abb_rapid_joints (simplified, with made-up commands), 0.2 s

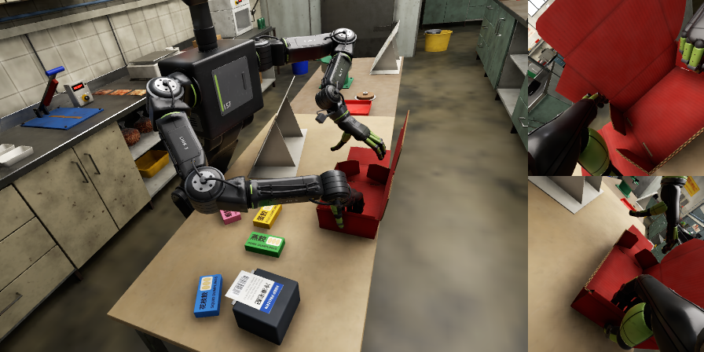R joints 59 27 -71 72 96 -65 -70, 504 -66 822, 7 2 -100, -20 98 0, 26, tips 15 23 124, 21 64 125, 4 64 125, -13 62 122, -28 60 109. L joints 89 50 -114 126 34 -70 96, 440 176 884, 0 0 -100, -100 -7 0, 96, tips 15 36 107, 21 -130 107, 4 -130 109, -13 -130 105, -29 -121 88. Torso joints 438. Base. Camera 782 -686 1455, -55 62 -56, 80 59 -14
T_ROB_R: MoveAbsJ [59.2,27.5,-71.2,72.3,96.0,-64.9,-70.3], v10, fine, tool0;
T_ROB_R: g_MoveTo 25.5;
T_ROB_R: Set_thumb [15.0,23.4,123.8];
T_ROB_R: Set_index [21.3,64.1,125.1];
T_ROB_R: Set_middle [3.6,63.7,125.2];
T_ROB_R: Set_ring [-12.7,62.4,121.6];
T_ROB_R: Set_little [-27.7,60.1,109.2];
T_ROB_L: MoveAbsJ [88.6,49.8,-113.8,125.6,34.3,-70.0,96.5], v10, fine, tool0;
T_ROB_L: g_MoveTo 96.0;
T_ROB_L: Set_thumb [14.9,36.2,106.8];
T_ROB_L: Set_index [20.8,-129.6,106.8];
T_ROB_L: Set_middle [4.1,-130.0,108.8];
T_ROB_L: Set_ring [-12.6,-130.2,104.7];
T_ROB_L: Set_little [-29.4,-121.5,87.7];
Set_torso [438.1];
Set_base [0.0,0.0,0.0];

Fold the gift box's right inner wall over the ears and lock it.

T_ROB_R: g_MoveTo 10.9;
T_ROB_R: Set_thumb [15.1,27.1,123.1];
T_ROB_R: Set_index [21.2,62.2,124.6];
T_ROB_R: Set_middle [3.7,61.5,124.5];
T_ROB_R: Set_ring [-12.6,61.7,121.6];
T_ROB_R: Set_little [-27.5,60.5,109.2];
T_ROB_L: MoveAbsJ [88.3,48.7,-113.2,124.7,35.9,-71.6,97.9], v30, fine, tool0;
T_ROB_L: Set_thumb [14.9,23.9,116.1];
T_ROB_L: Set_index [20.8,-117.6,116.8];
T_ROB_L: Set_middle [4.1,-117.3,118.9];
T_ROB_L: Set_ring [-12.6,-118.0,114.9];
T_ROB_L: Set_little [-28.3,-115.4,94.3];
